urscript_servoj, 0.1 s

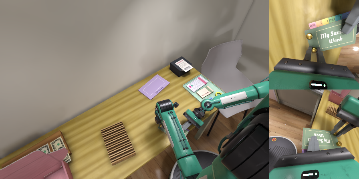R joints 12 26 -66 90 -95 29 -106, 338 63 29, 1 87 -49, 87 24 44, 0. L joints -1 3 -21 97 2 -95 100, 433 132 31, 0 0 -100, -98 20 0, 18. Torso joints 844. Base. Camera 134 478 983, 52 -31 -80, -59 -81 -6
servoj([0.2052, 0.4595, -1.1509, 1.5640, -1.6511, 0.5137, -1.8417]) # right
rq_move(255) # right
servoj([-0.0110, 0.0506, -0.3600, 1.6943, 0.0403, -1.6624, 1.7389]) # left
rq_move(213) # left
set_torso([0.844])
set_base([0.000, 0.000, 0.0000])

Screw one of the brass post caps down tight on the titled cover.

servoj([0.2068, 0.4591, -1.1539, 1.5609, -1.6601, 0.5138, -1.8341]) # right
servoj([0.0368, 0.1627, -0.4793, 1.6952, 0.1626, -1.6396, 1.3865]) # left
rq_move(255) # left
